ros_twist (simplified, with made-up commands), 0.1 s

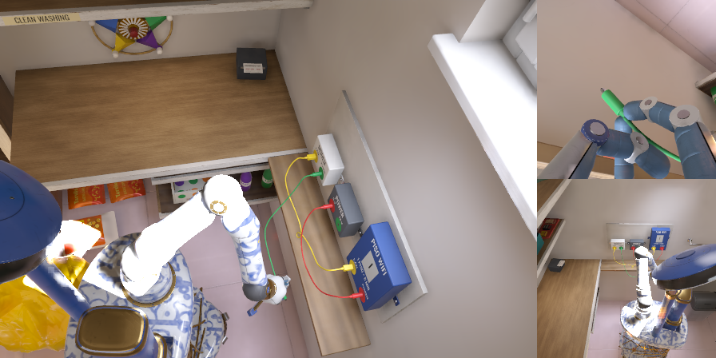R 74 -413 814, 25 -39 -88, 94 33 12, 14, tips 0 27 100, 8 1 140, -9 1 141. Base. Camera -361 -219 2236, 51 -9 -85, 2 -99 11

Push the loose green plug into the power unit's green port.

twist: {linear: {x: -0.064, y: -0.001, z: 0.253}, angular: {x: -0.54, y: 0.50, z: 0.69}}
gripper: {position: 0.000}
thumb: {thumb_x: 0.000, thumb_y: 0.000, thumb_z: 0.000}
index: {index_x: 0.000, index_y: 0.000, index_z: 0.000}
middle: {middle_x: 0.000, middle_y: 0.000, middle_z: 0.000}
cmd_vel: {linear: {x: 0.000, y: 0.000}, angular: {z: 0.00}}
